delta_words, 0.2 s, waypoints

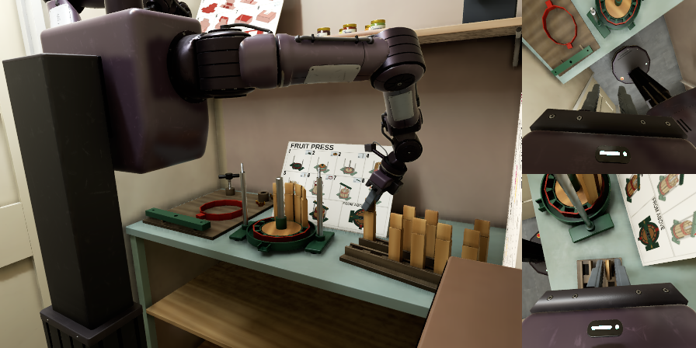R 295 353 1015, -36 87 34, 70 0 72, 20. L -219 15 1067, 0 100 0, 31 0 -95, 34. Base. Camera 495, -1 23 97, 100 5 0

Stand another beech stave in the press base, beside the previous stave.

R near 1 tipaway 0 close 20 L right 0 B500500500
